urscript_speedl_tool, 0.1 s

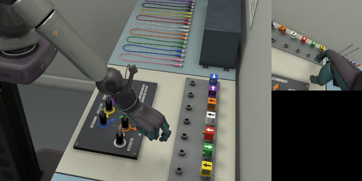R 53 801 757, 6 99 13, 93 -1 -36, 54, tips 14 12 124, 23 81 125, 6 81 125, -10 41 66, -22 40 59. Base. Camera 915, 0 64 77, 100 0 0

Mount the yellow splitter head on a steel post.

speedl(in_tool([0.006, 0.095, 0.004, -0.10, 0.14, 0.83]), a=5)
rq_move(113)
set_thumb([0.000, 0.000, 0.000])
set_index([0.000, 0.000, 0.000])
set_middle([0.000, 0.000, 0.000])
set_ring([0.000, 0.000, 0.000])
set_little([0.000, 0.000, 0.000])
set_base([0.000, 0.000, 0.00])
